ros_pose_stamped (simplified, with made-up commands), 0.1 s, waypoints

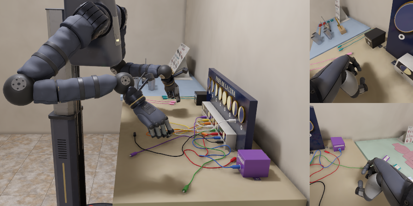R 335 -329 138, 22 26 -94, 77 -64 0, 10, tips 17 29 107, 18 65 107, 7 43 74, -10 40 66, -21 39 59. L 398 343 59, 34 -7 -94, -2 -100 7, 10, tips 18 -29 106, 18 -65 107, 7 -44 74, -10 -40 66, -22 -39 60. Base. Camera 375 -1307 558, -6 95 -30, 100 8 2
right_pose: {position: {x: 0.3353, y: -0.3295, z: 0.1384}, orientation: {x: -0.892, y: -0.416, z: -0.158, w: 0.073}}
right_gripper: {position: 0.0099}
right_thumb: {thumb_x: 0.0172, thumb_y: 0.0292, thumb_z: 0.1066}
right_index: {index_x: 0.0175, index_y: 0.0648, index_z: 0.1075}
right_middle: {middle_x: 0.0067, middle_y: 0.0435, middle_z: 0.0738}
right_ring: {ring_x: -0.0097, ring_y: 0.0404, ring_z: 0.0661}
right_little: {little_x: -0.0210, little_y: 0.0393, little_z: 0.0591}
left_pose: {position: {x: 0.3981, y: 0.3432, z: 0.0588}, orientation: {x: 0.984, y: -0.002, z: 0.173, w: 0.034}}
left_gripper: {position: 0.0103}
left_thumb: {thumb_x: 0.0177, thumb_y: -0.0291, thumb_z: 0.1062}
left_index: {index_x: 0.0177, index_y: -0.0648, index_z: 0.1075}
left_middle: {middle_x: 0.0067, middle_y: -0.0440, middle_z: 0.0740}
left_ring: {ring_x: -0.0102, ring_y: -0.0401, ring_z: 0.0658}
left_little: {little_x: -0.0216, little_y: -0.0386, little_z: 0.0599}
base: {forward: 0.0000, left: 0.0000, turn_left: 0.000}

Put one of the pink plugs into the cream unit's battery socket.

right_pose: {position: {x: 0.3348, y: -0.3298, z: 0.1387}, orientation: {x: -0.892, y: -0.416, z: -0.158, w: 0.073}}
right_gripper: {position: 0.0106}
right_thumb: {thumb_x: 0.0166, thumb_y: 0.0293, thumb_z: 0.1066}
right_index: {index_x: 0.0176, index_y: 0.0646, index_z: 0.1074}
right_middle: {middle_x: 0.0066, middle_y: 0.0431, middle_z: 0.0735}
right_ring: {ring_x: -0.0097, ring_y: 0.0404, ring_z: 0.0663}
right_little: {little_x: -0.0214, little_y: 0.0393, little_z: 0.0585}
left_pose: {position: {x: 0.3735, y: 0.3895, z: 0.0577}, orientation: {x: 0.984, y: -0.006, z: 0.173, w: 0.033}}
left_gripper: {position: 0.0108}
left_thumb: {thumb_x: 0.0179, thumb_y: -0.0286, thumb_z: 0.1061}
left_index: {index_x: 0.0173, index_y: -0.0648, index_z: 0.1072}
left_middle: {middle_x: 0.0066, middle_y: -0.0440, middle_z: 0.0742}
left_ring: {ring_x: -0.0102, ring_y: -0.0402, ring_z: 0.0658}
left_little: {little_x: -0.0214, little_y: -0.0386, little_z: 0.0599}
base: {forward: -0.0003, left: 0.0000, turn_left: 0.001}
